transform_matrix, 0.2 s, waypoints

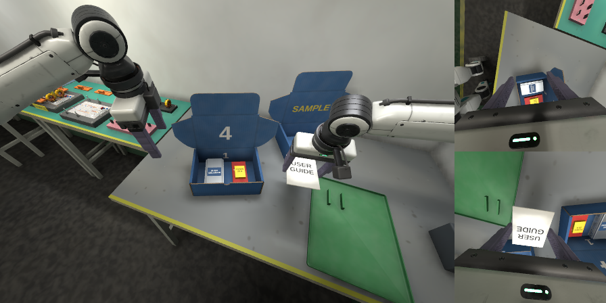R 468 -240 134, 25 -6 -97, 23 97 0, 94. L 498 190 243, 18 0 -98, 98 6 18, 90. Base. Head 0 47. Camera 150 -1 564, 68 0 -73, -1 -100 0
right matrix: -0.940 0.232 0.250 0.468 0.223 0.973 -0.064 -0.240 -0.259 -0.004 -0.966 0.134; gripper: 0.094
left matrix: -0.058 0.983 0.176 0.498 0.998 0.059 0.002 0.190 -0.008 0.176 -0.984 0.243; gripper: 0.090
base: 0.000 0.000 0.000
head: -0.005 0.820

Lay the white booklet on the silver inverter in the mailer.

right matrix: -0.953 0.163 0.254 0.483 0.159 0.987 -0.038 -0.175 -0.257 0.004 -0.966 0.134; gripper: 0.091
left matrix: -0.058 0.983 0.176 0.498 0.998 0.059 0.001 0.190 -0.009 0.176 -0.984 0.242
